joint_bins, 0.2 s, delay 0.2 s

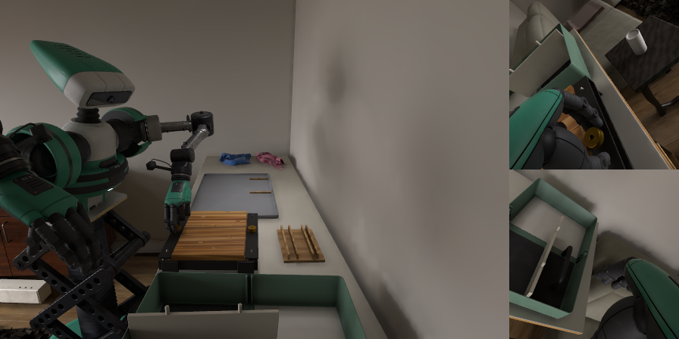R joints 17 65 44 105 71 -106 -2, 401 -525 296, -1 0 -100, 100 -2 -1, 96, tips 15 -12 123, 21 106 124, 4 106 125, -13 107 122, -28 104 102. L joints 105 33 -101 121 82 -44 11, 369 -73 109, 2 0 -100, -17 98 0, 32, tips 14 -25 124, 24 -71 126, 6 -73 126, -10 -40 66, -21 -38 59. Torso joints 205. Base. Camera 767 -883 566, -17 94 -30, 98 18 0

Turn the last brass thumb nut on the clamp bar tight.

129 129 128 126 129 128 127 255 128 128 128 128 128 128 128 128 128 128 128 128 128 128 128 131 109 128 109 134 129 127 78 128 128 128 128 127 128 128 128 128 128 128 128 128 128 128 127 128 128 128
